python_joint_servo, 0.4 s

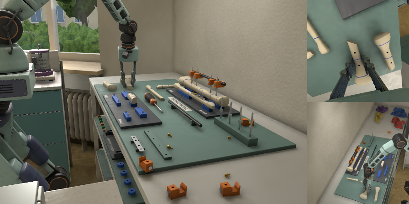R joints -19 46 9 93 3 37 120, 522 270 37, 2 16 -99, -99 14 1, 31. Torso joints 349. Base. Camera 183 -1068 357, 32 90 -29, 94 -33 0
arm.servo_j([-0.324, 0.795, 0.154, 1.627, 0.045, 0.646, 2.102])
arm.gripper.move(0.031)
torso.move(0.349)
base.move(0.000, 0.000, 0.000)

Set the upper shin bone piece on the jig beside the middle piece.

arm.gripper.move(0.015)
